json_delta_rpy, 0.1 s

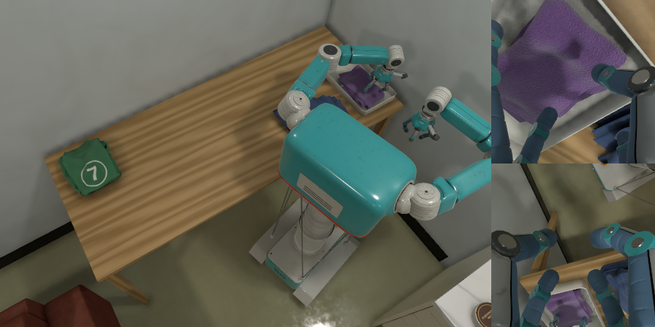R 341 -102 1054, 0 0 -100, -19 98 0, 42, tips 0 -28 124, 28 0 123, 0 28 123, -28 0 123. L 578 183 895, 2 10 -99, -26 -96 -10, 46, tips 0 29 124, 75 0 122, 0 -30 123, -75 0 123. Base. Camera -708 -201 2351, 34 33 -88, 69 -72 0

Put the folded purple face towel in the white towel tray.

{"left": {"position": {"x": 1.8, "y": 2.9, "z": -8.3}, "rotation": {"roll": -1.0, "pitch": 0.4, "yaw": 0.0}}}
